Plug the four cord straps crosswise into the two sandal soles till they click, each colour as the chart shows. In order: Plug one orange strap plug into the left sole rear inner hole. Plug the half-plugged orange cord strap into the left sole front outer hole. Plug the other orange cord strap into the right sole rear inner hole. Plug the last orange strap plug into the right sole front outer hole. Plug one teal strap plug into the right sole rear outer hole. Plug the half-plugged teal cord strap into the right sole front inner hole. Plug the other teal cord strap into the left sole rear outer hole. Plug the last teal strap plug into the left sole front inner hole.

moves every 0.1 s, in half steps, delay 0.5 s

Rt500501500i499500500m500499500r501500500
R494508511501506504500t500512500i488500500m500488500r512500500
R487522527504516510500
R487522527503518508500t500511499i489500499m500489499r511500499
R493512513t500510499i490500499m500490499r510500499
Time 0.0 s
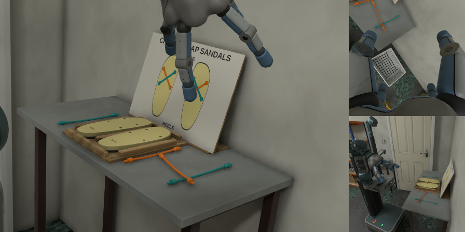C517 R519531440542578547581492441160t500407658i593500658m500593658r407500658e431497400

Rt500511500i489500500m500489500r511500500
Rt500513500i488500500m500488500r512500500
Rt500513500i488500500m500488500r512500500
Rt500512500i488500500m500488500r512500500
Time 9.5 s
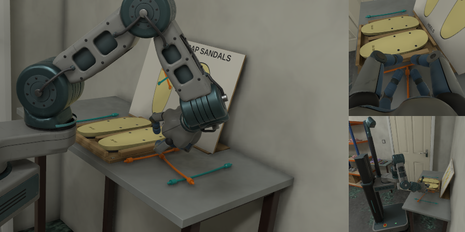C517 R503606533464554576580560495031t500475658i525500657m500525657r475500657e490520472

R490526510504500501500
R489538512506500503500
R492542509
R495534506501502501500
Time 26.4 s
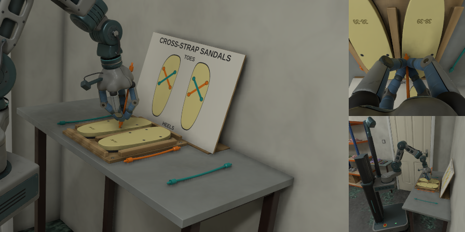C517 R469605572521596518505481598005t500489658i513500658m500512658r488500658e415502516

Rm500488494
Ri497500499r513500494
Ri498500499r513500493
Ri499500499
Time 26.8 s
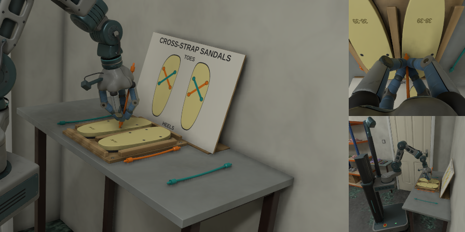C517 R469605572521596518505480598005t500489658i513500658m500512658r488500658e415502516

Rm500487493
Rr514500493
Rt500502498
hold
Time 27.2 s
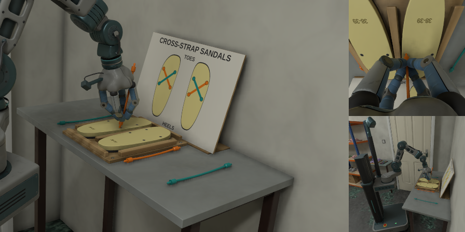C517 R469605572521596518505480598005t500489658i512500658m500512658r488500658e415502516

R499502499
R497498497r515500492
R499500499t500503499m500486493
R501504501
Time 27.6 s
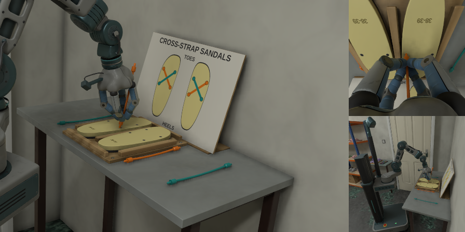C517 R469605572521596518505480598005t500489658i513500658m500512658r488500658e415502516

R506506503
R506506503t500503500m500486492
R503506503
Rr516500492
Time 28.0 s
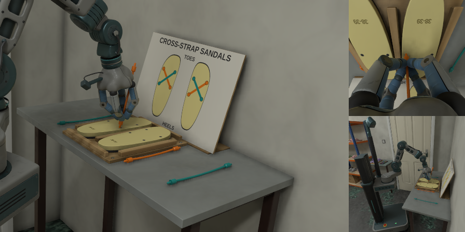C517 R469605572521596518505481598005t500488657i513500658m500512658r488500658e414502516

Rm500485492r516500491
Rt500502499
hold
Rm500485491r517500491
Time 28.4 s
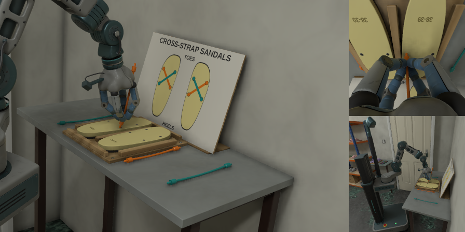C517 R470605572521596518505481598004t500489657i513500658m500512658r488500658e415502517

hold
Rm500484491r517500490
R499504499499500501500t500501499i494500500m500493496r508500496
R497500494495500509500t500501500m500497499r503500499
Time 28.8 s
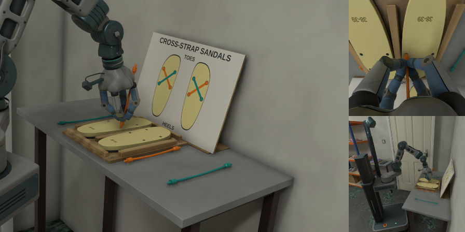C517 R470605572521596518505481598004t500489658i513500658m500512658r488500658e415502517

R497500492489500515500m500498499r502500499
R497504492488500513500t500506497i491500494m500490495r510500495
R497510494490500510500t500507497i491500494m500489495r511500495
R497514497i490500494m500489495
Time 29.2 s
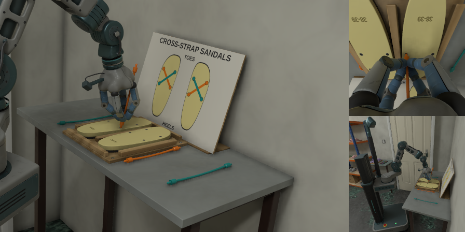C517 R470605572521596518505481598004t500489658i513500658m500512658r488500658e415502517

R499518499t500507496i489500494m500488494r512500494
R499520499t500508496i488500494m500487494r513500494
R499522499t500506497i491500495m500489495r510500495
R499526499
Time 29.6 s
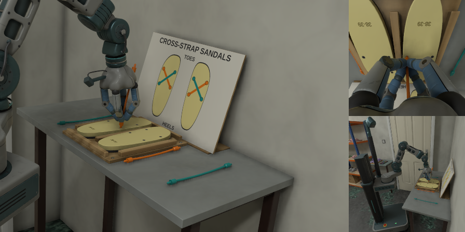C517 R469605571513598512506487599004t500489658i511500659m500513658r487500658e418503518

R499526499
hold
R500516500
R500506500
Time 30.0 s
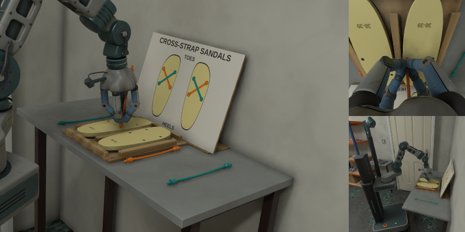C517 R469607571512599511506488599003t500490657i511500658m500512658r488500658e419504519

R500498500
R500500500
Ri491500495r511500495
Rt500507496i489500494m500487494r512500494
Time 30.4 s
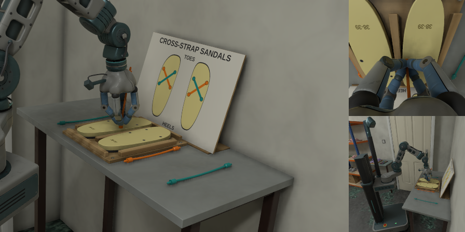C517 R469608571512599511506488599003t500490657i510500658m500512658r488500658e420504520

Rt500508496i488500493m500486493r514500493
Rt500502498i495500497m500493496r507500496
Rt500496500i503500500m500506500r494500500
hold
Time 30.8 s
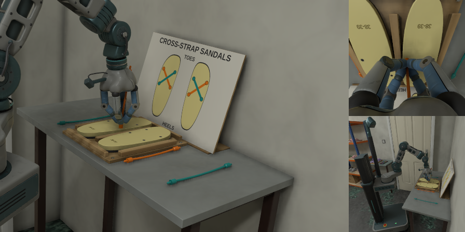C517 R469607571512599511506489599003t500490657i510500658m500513658r488500658e420504519

Rm500506500r494500500
Rm500506500r494500500
Rm500506500r494500500
Rm500506500r494500500
Rm500506500r494500500
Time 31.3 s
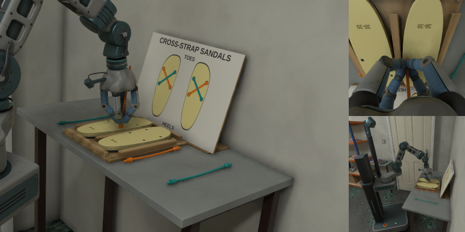C517 R469607571512599511506489599005t500489657i511500658m500513658r487500658e420504519

hold
hold
hold
R482492484
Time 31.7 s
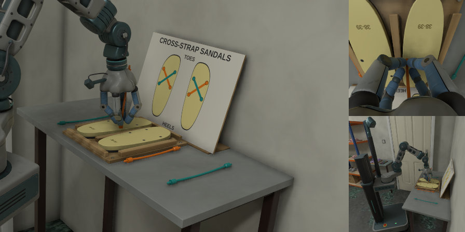C517 R469608570512599510506489599015t500486657i513500658m500521658r480500658e420504519

R463484469503502500500
R449474464511520500500
R446470469520542499500
R453468481530556500500
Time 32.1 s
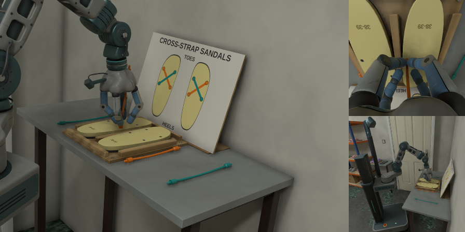C517 R469608571512599510506489599021t500486657i513500658m500526658r474500658e420504519

R460468490535562503500
R471470493537564507500
R479470494537564513500
R487470493539564517500
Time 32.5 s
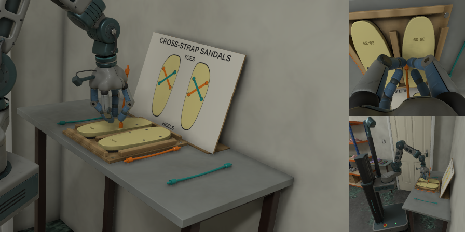C517 R461604565513598515516483597021t500486657i513500658m500526658r474500658e413501513

R494472492538562521500
R504472490538560527500
R514472488537558531500
R519472488537556534500
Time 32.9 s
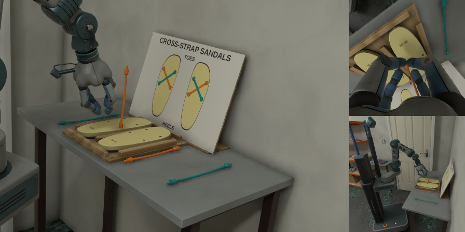C517 R453597563521593532556462573021t500486657i513500658m500526658r474500658e398497501

R519474488538556535500
R521474489540554537500
R522474491540550540500e509502503
R521476492541548541500e521498501
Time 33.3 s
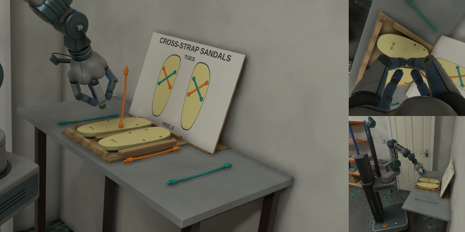C517 R453591562524585546587460529021t500486657i513500658m500526658r474500658e390497494

R522476493543546542500e531498499
R518476489549546548500e542504490
R528474490549544548500e546506491
R527480498544536544500
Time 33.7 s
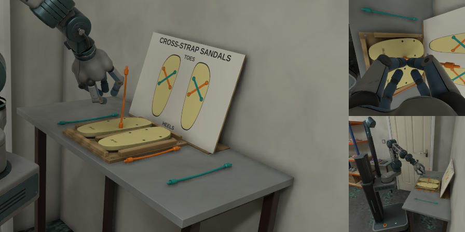C517 R457585559524577559597483482021t500486657i513500658m500526658r474500658e388497494

R518480498540532542500
R514484497532522536500
R511488500525514526500
R506494500513508512500
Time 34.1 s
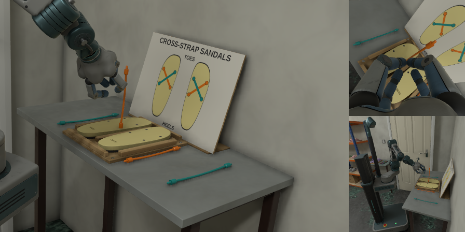C517 R461579558523563574585524453021t500486657i513500658m500527658r474500658e394497494

R503498500504502504500
hold
R500502500
hold
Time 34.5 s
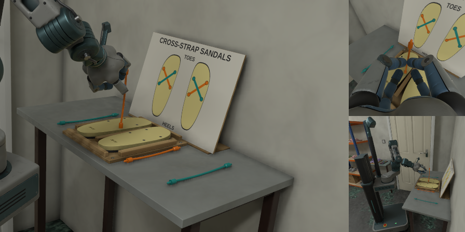C517 R465574558524549584562558448021t500486657i513500658m500527658r474500658e403498493

R503500508
R514500526
R517500538
R514500541
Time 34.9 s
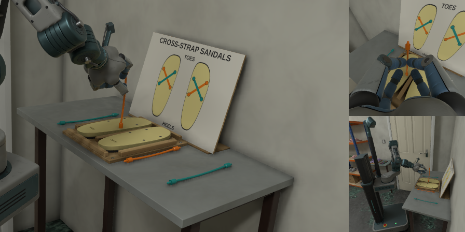C517 R466574558523547585559563449021t500486657i513500658m500527658r474500658e406498493

R513502539500498500500
R513502545497496500500
R513506553497494500500
R509512561497490500500
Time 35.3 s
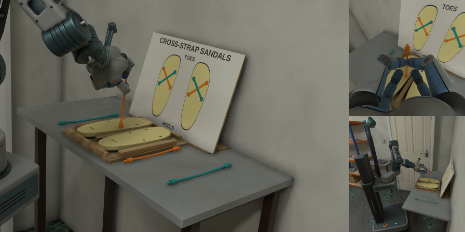C517 R467574562523547585559563449021t500486657i513500658m500527658r474500658e407498493

R508522565497488500500
R508532568497488500500
R504542564496488502500
R499552559494488500500
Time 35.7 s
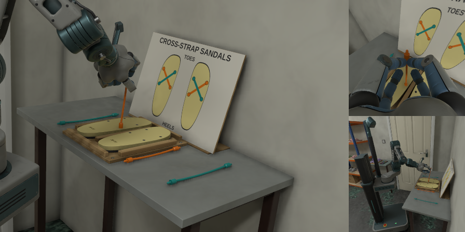C517 R470574571521548585560562450021t500486657i513500658m500527658r474500658e411499496

R496560551496488499500
R492566541496486499500
R493562529497488500500e542540528
R494552519497490500500
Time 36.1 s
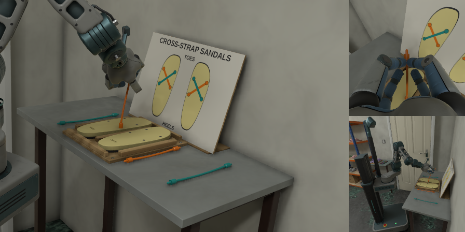C517 R471580585513550585564561454021t500486657i513500658m500527658r474500658e419502502

R495534509497494500500
R497516503
hold
hold
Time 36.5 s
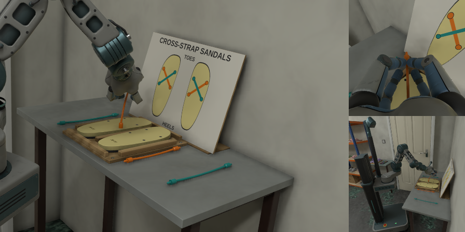C517 R470593595505553584568560458021t500486657i513500658m500527658r474500658e430508510

hold
Rt500503500i498500500m500494500r505500500
R500500500497500500500
Rm500494500r505500500
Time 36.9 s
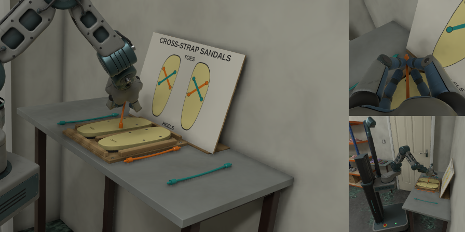C517 R469599597502554584570559460021t500486657i513500658m500527658r474500658e435513513

R501498501496500502500m500494500r506500500
R500498500496500502500m500494500r505500500
R500500500496500502500m500494499r506500499
R499500501493502502500m500494499r506500499
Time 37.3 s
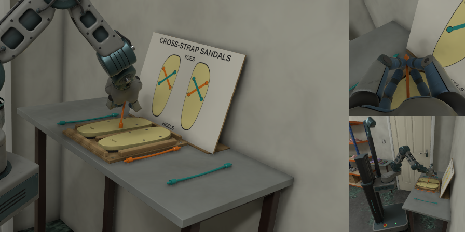C517 R469599597502555584570559460018t500487658i513500658m500524658r476500658e435513513

R501498501490502502500m500495500r505500500
R500496503482502502500r504500500
R500496503472504507500t500507497i491500496m500494497r505500497
R499494504463506507500t500514493i480500489m500484490r515500491
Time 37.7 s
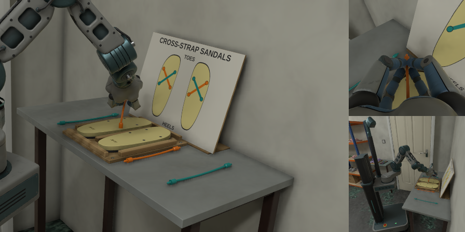C517 R469599597502557582569559458011t500487658i513500658m500517658r482500658e434512513

R499494504458508507500t500516492i478500487m500481488r518500489
R500494503454508506500t500512494i483500491m500487492r513500493
R501498501454508506500t500510495i486500493m500490494r509500495
R499498499452508505500t500508496i488500494m500492495r507500496
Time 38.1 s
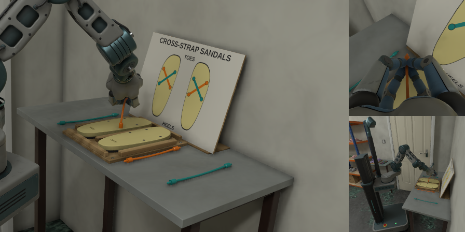C517 R469599597501565576568555451006t500487658i513500658m500513658r487500657e431511514

R498500496453510503500t500507496i490500495m500494496r505500497
R497502494453508503500t500506497i491500496m500495497r504500498
R498504493453508503500
R498506493452508502500
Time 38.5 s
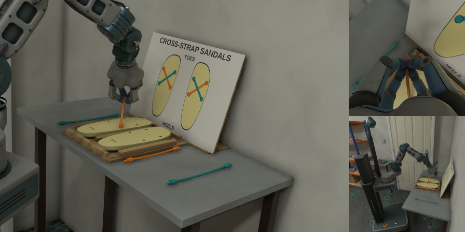C517 R469598597501585553562541433004t500488658i512500658m500511657r488500656e426508518

R498506493453508500500
R497506494459506500500
R497506494467504500500
R496504496482502499500r504500498
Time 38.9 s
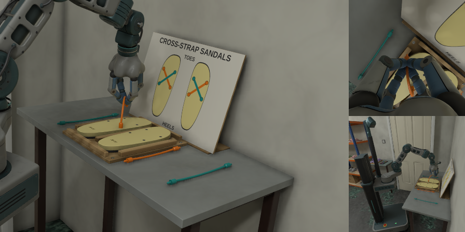C517 R469599595500598522556518419005t500488658i512500658m500512657r488500656e426511526

hold
Ri492500496
hold
hold
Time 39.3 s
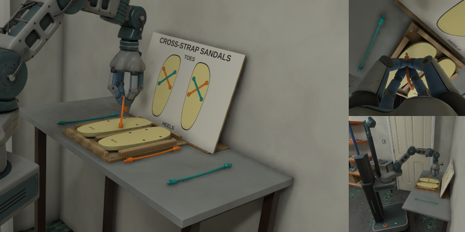C517 R469599592500600492552493415005t500488658i512500658m500512657r488500656e429518538

hold
R500514500
R501526501
R500524500
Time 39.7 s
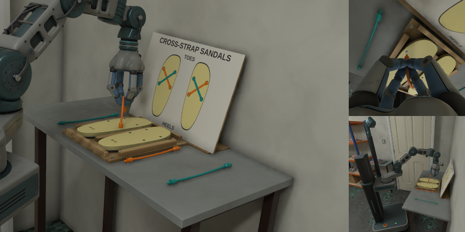C517 R468600592500599487551489415005t500488658i512500658m500512657r488500656e430521542

R500514497
R500508497500500500500
R500506497
R500504497
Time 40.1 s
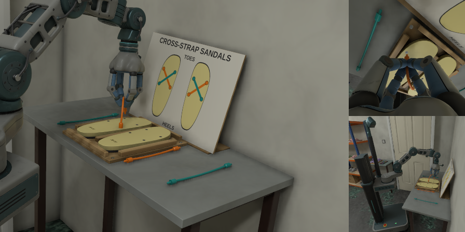C517 R468602592500599486551488415005t500488658i512500658m500512657r488500656e430521543

hold
hold
hold
R505502510497500500500t500512494i483500490m500486492r512500493
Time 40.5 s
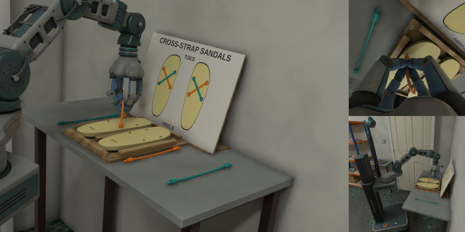C517 R468605592500599486551488415005t500488658i512500658m500512657r488500656e430523543

R506504517494500500500t500501500i499500500m500496501r503500501
R506508514494500500500m500499501
R503512508t500506497i492500496m500494497r504500498
R500514503497500500500t500516491i476500486m500479487r519500488
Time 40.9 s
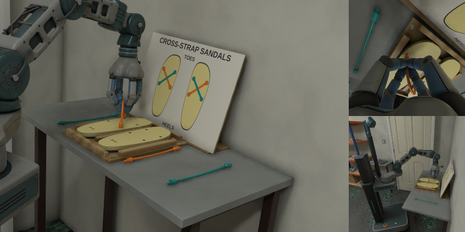C517 R468605591500599486551488415005t500488658i512500658m500512657r488500656e430522543

R499518501t500517491i475500485m500477486r521500486
R500518500t500513494i481500490m500484491r514500492
R500520500t500508496i487500494m500490494r508500495
R500524500t500503499i495500498m500496498r503500499
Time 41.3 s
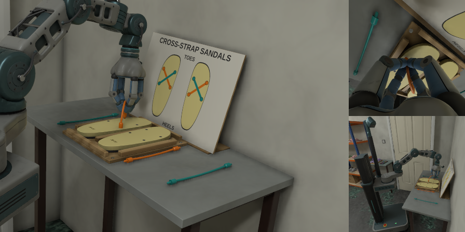C517 R469605594500599483551486415005t500488658i512500658m500513658r488500658e432525546

R500526500t500506497i491500495m500492496r507500497
R500520500
R500518500
R500508500
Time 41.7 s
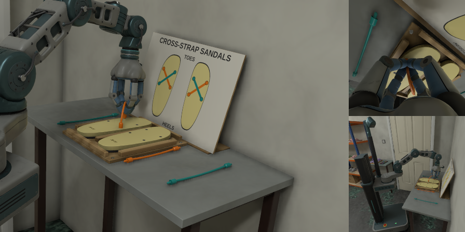C517 R469607594500599483551485415003t500489658i511500658m500512658r489500657e432527547

R501498499
R501498499
R500500500
hold
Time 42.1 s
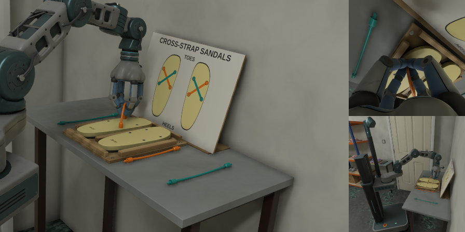C517 R469608594500599483551485415004t500489657i512500658m500512658r489500657e432527547

Ri490500495m500491495r508500496
Rt500507496i488500494m500489494r509500495
Rt500505497i491500495m500492495r507500496
R500500500t500497499i500500498m500500498r499500498
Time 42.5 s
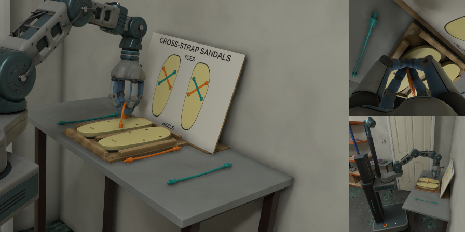C517 R469607594500598482551485415004t500489657i512500658m500512658r489500657e432527547

R500496500t500489500i510500500m500510500r489500500
R500496500503500500500t500486500i513500500m500513500r486500500
R501494501t500489501i513500501m500513501
R500494500503500500500i507500501m500507501r493500501
R502494504503500500500i503500500
R502494507504500498500
R503492511508500497500
R503488514511500497500
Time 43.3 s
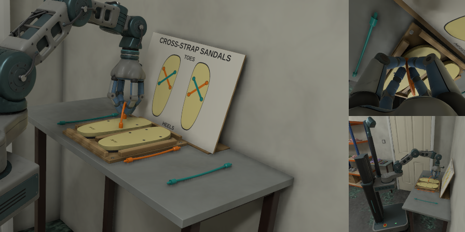C517 R469607594500599483551486415020t500480657i518500657m500519657r481500657e432527547

R503474514515498495500
R503458511524500495500e477468463
R517442497536500490500
R538436470548500484500
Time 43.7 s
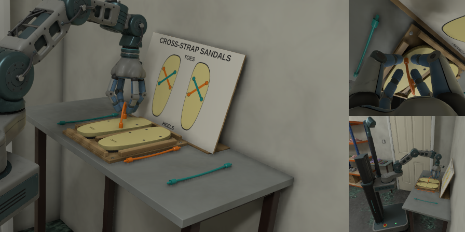C517 R470606595500599485551487415032t500475658i525500658m500526658r475500657e432526546

R562450442549500483500
R575476419543502483500
R578504404535502486500
R574522397528500490500
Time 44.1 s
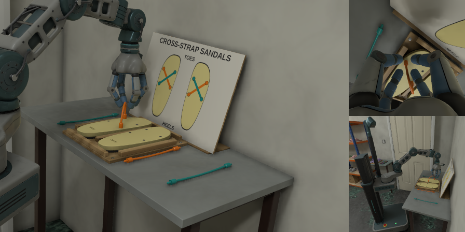C517 R471601598504600497551496414032t500475658i525500657m500526658r475500657e429522541

R568534394525500493500
R564540393523500496500
R562538394524500500500
R561538399524498503500
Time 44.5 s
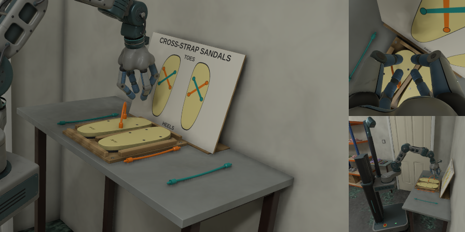C517 R482591589516594529552517416032t500475658i525500657m500526658r475500657e423508521

R553534413523496505500
R539526435519496504500e562530454
R524516459511498502500
R508506483
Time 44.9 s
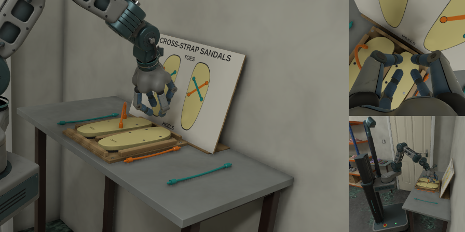C517 R497597567521586546553530420032t500475658i525500657m500526658r475500657e429506508

hold
hold
R500500500
hold
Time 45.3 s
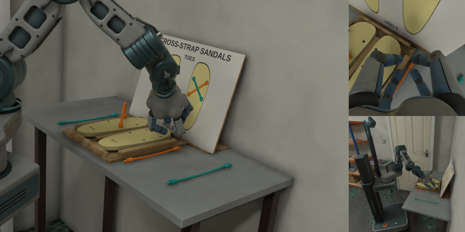C517 R508603550518578560553543427032t500475658i525500657m500526658r475500657e443510498

R502512504
R505532513
R505544515
R505542513
R502532504
